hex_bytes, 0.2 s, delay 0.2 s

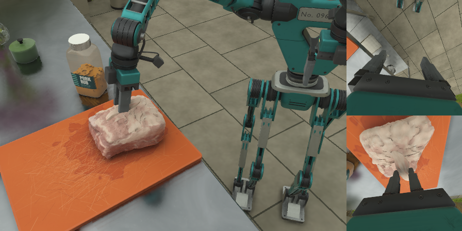R -166 583 668, -20 97 -11, 46 -1 -89, 26. L 356 495 626, 0 100 0, 96 0 -26, 94. Camera 1643, -3 69 73, 100 4 0

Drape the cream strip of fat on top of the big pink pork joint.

7FF80080080781A804B9F800800800800800800000
